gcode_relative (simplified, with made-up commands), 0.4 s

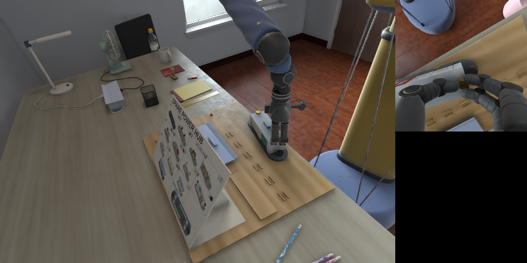R 618 -177 79, 4 5 -100, 74 67 6, 6, tips 0 -15 158, 15 15 160, -15 11 160. Camera 1191 188 707, -41 -64 -65, -77 62 -13

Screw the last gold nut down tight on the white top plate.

G91 G1 X-0.7 Y0.6 Z-0.3 A0.1 B0.1 C-39.3 S0.0
